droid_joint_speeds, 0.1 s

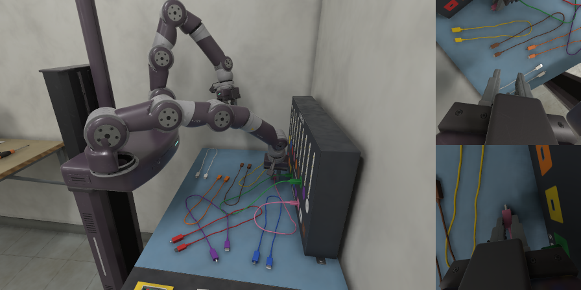R joints -33 81 6 37 26 44 -69, 539 199 17, 3 38 -92, 100 -9 0, 15. L joints 30 5 6 131 23 36 -90, 340 290 256, 18 -16 -97, -68 -74 -1, 30. Torso joints 732. Base. Camera 464 -731 562, -17 90 -40, 98 17 -3

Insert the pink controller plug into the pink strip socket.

[-0.03, -0.42, 0.17, 0.38, -0.03, -0.26, 0.38, 1.00, 0.00, 0.00, 0.00, 0.00, 0.00, 0.00, 0.00, 0.68, 0.000, 0.000, 0.000, 0.00]
